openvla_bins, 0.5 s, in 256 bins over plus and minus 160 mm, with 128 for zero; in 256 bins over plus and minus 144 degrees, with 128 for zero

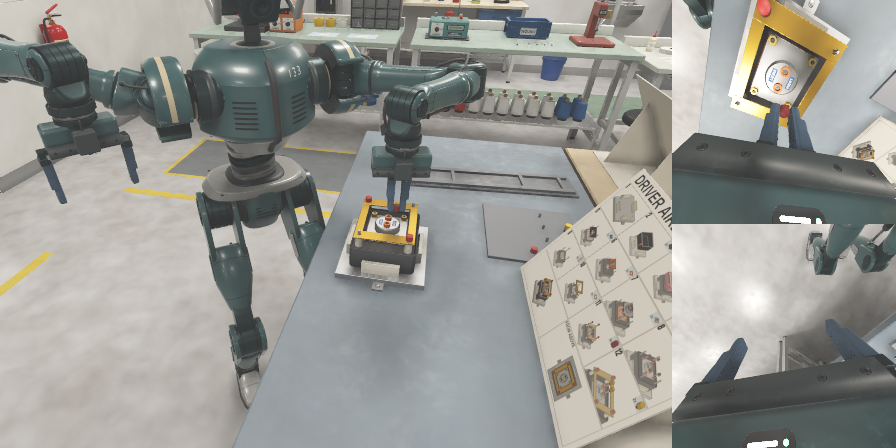R -426 -69 761, -1 83 56, 79 -34 52, 110. L 125 -41 877, -1 84 55, 100 0 0, 14. Base. Camera 604, 1 -83 -56

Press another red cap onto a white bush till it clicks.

128 128 128 128 128 128 255 74 147 118 128 136 133 0 128 128 128
